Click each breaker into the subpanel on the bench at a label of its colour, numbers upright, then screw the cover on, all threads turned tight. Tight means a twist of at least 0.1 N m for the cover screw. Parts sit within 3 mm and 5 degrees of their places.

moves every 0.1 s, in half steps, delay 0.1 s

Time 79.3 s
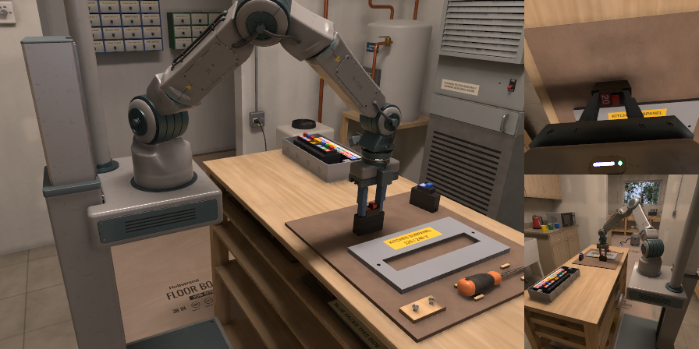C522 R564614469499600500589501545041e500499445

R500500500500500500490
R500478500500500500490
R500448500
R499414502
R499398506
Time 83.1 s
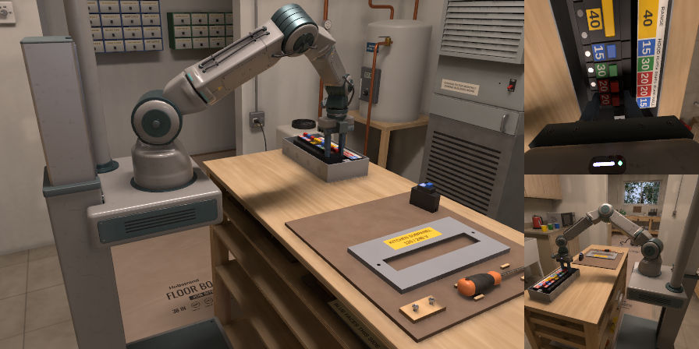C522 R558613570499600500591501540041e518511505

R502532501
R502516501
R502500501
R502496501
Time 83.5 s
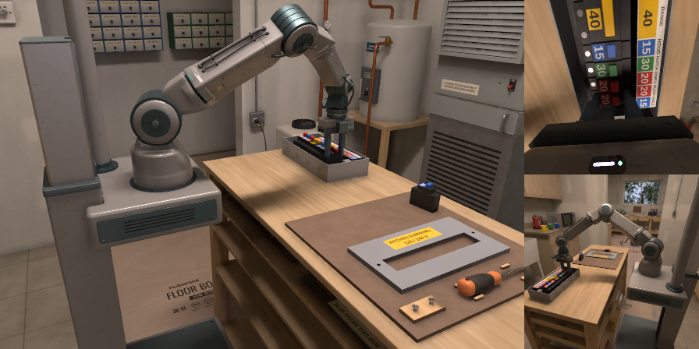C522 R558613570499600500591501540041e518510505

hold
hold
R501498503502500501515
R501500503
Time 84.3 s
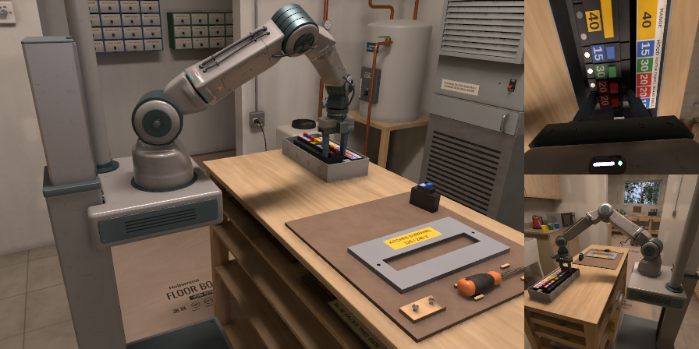C522 R558613570499600500591501540056e518510505

R524446465501518498500
R548460433500538500500
R571480404500552500500
R578494395500560500500
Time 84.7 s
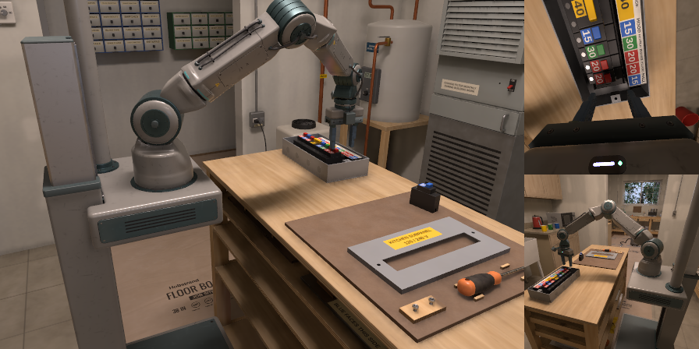C522 R565604562499600501597500524056e515505501

R579502388500564500500e514514453
R580504387499564502500
R583504386500564500500
R582504388500562500500
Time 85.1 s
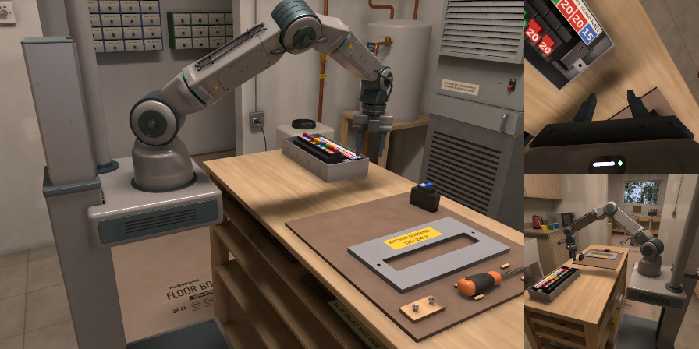C522 R584604537499600501597501474056e519508490

R580504387500562500500
R582504388500564500500
R579502393500562500500
R574502399498558499500
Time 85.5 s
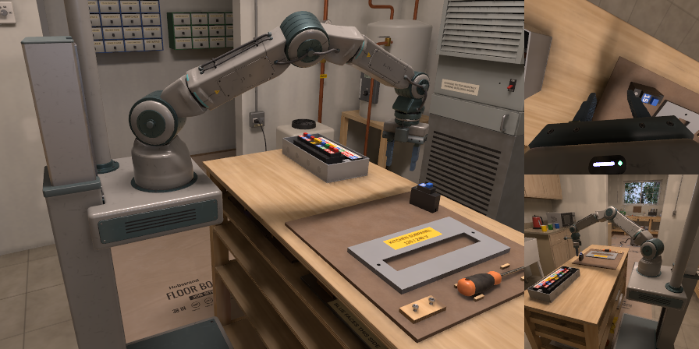C522 R601605514499600501576501435056e523517484

R558502420498544499500
R540502444500532500500
R520500472500516500500
hold
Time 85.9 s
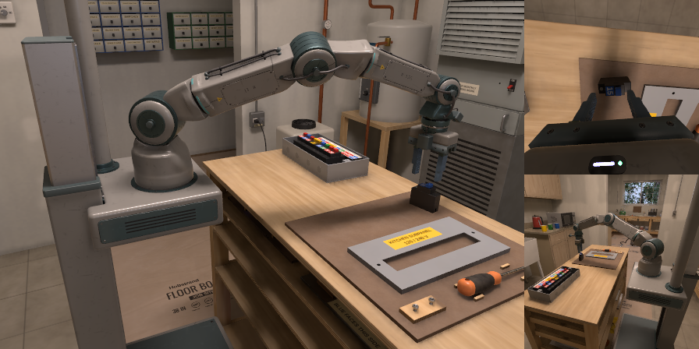C522 R610605502499600501558501419056e527524483

R500500500
R500500500
hold
R500504500
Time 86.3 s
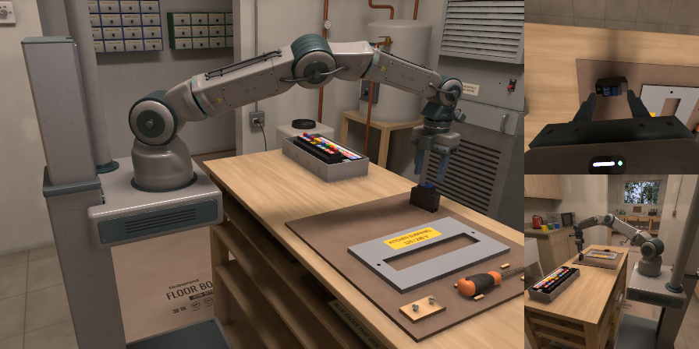C522 R611605502499600500558501418056e527526483

R499524502
R497546501500502500500
R499552502
R500540500500500500460
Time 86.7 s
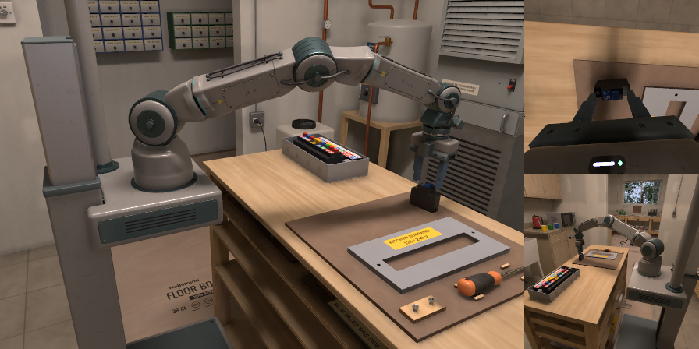C522 R610612502499600500557501418056e528528483

R500522500500500500460
R500508500500500500460
hold
R500504500
R500480500
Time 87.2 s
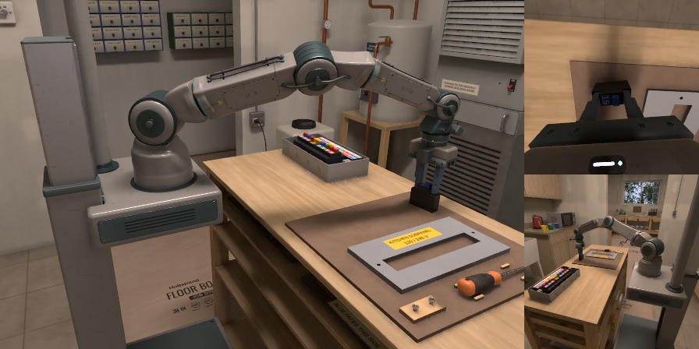C522 R610614502499600500557501418041e528530483

R498448499e490474492
R497408501e485460494
R492392507500496500500
R472412539500476500500
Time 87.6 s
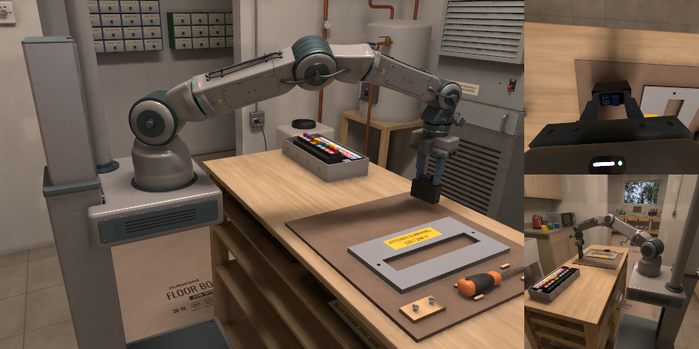C522 R610605502499600500557501418041e527525482

R445444575500452500500
R421476603500434500500
R412492614500428500500
R410502619500426500500e469450519
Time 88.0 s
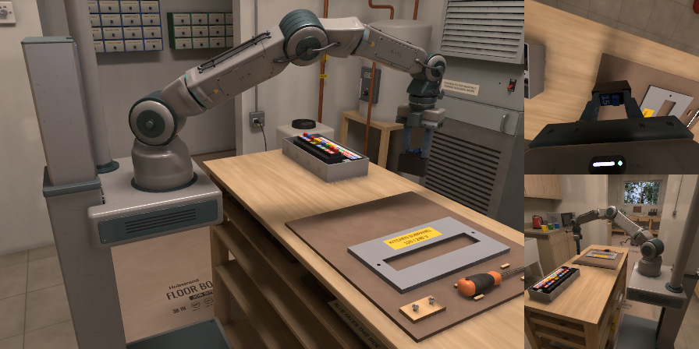C522 R600592514500600500578500437041e520511484

R410502619500424500500e475462521
R410502617500424500500
R410502617500426500500
R411502616500428500500
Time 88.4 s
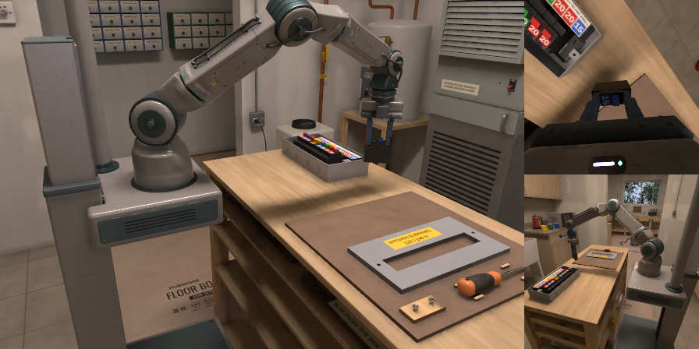C522 R581592538500600500599500486041e515502489

R417502610500432500500
R434502587502444501500
R452502563502460501500
R475500529500480500500
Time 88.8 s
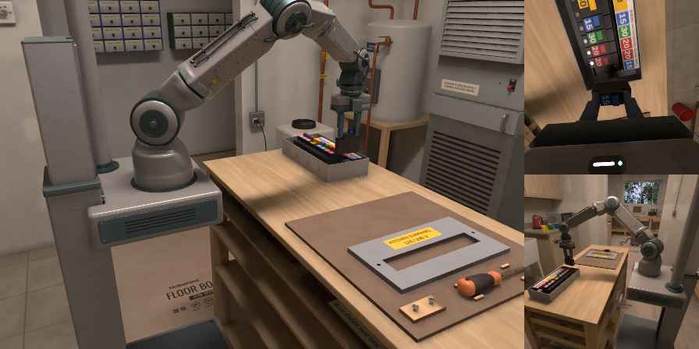C522 R563593561500600500593500536041e512500498

hold
R500498500500500500500
hold
R500504500
